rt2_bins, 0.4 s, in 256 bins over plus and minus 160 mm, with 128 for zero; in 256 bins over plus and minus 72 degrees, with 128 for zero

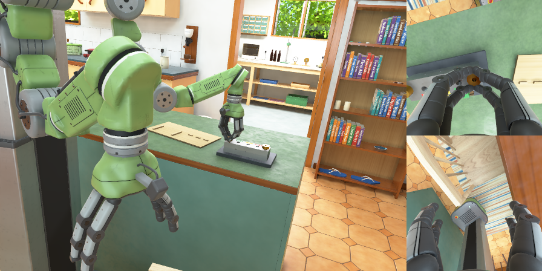R 328 -372 166, 2 0 -100, -62 -79 -1, 126, tips 18 -74 147, 18 74 147, -18 74 147, -18 -74 147. L 451 411 82, 0 0 -100, -87 49 0, 0, tips 19 3 144, 18 -9 146, -18 -7 145, -18 6 145. Base. Camera 472 -724 474, -11 94 -33, 99 14 8

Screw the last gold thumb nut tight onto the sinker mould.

0 128 128 128 128 128 128 0 128 128 128 128 128 128 128 128 128 128 128 128 128 128 128 128 128 57 255 127 130 128 128 127 128 128 127 128 128 128 128 128 128 128
